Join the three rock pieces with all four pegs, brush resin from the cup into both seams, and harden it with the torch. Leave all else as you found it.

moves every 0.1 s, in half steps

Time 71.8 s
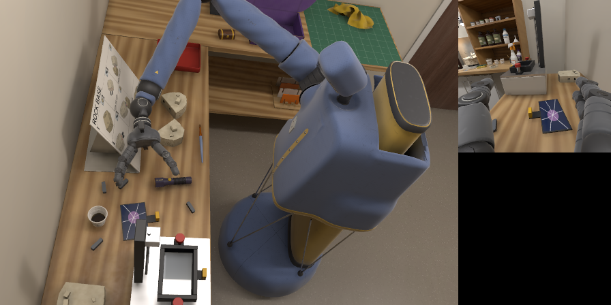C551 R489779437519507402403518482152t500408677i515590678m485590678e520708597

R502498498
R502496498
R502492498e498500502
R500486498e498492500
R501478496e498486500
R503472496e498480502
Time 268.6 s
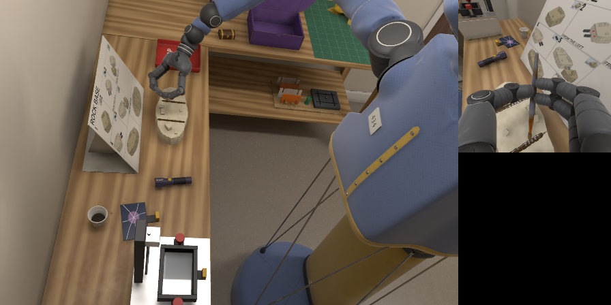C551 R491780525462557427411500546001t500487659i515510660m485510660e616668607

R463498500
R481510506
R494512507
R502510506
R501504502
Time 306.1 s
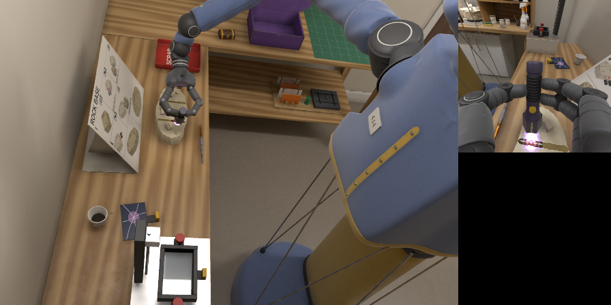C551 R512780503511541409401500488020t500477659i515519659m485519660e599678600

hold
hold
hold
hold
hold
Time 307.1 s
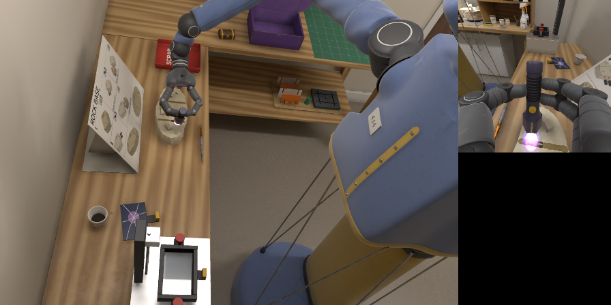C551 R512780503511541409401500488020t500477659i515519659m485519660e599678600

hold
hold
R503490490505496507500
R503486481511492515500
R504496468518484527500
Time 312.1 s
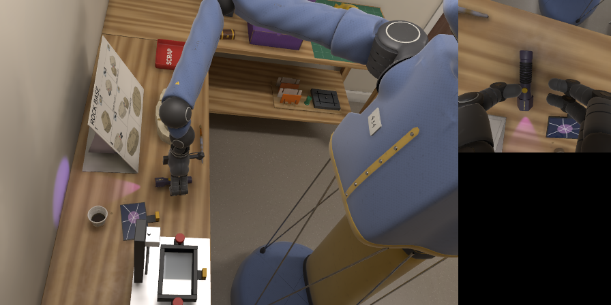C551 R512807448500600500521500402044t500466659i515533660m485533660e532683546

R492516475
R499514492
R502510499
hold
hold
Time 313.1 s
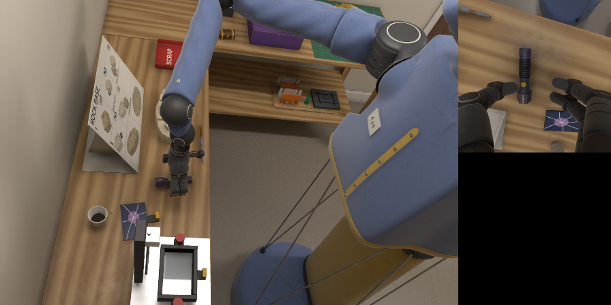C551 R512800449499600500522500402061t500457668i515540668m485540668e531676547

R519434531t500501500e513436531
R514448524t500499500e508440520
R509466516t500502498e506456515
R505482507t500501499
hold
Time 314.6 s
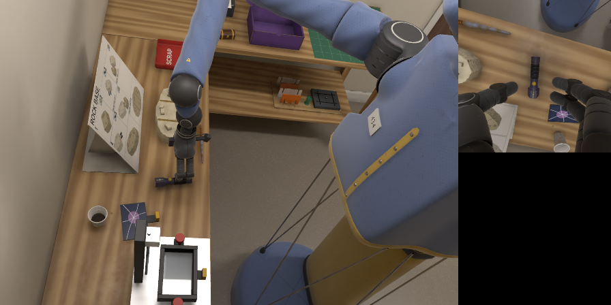C551 R515788455500600500522500402060t500458668i515541669m485541669e533663552

hold
hold
hold
hold
hold
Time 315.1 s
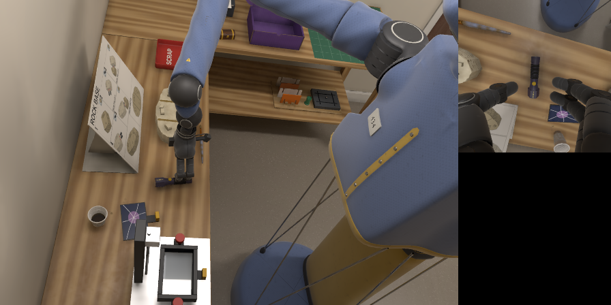C551 R515788455500600500522500402060t500458668i515541669m485541669e533663552

done
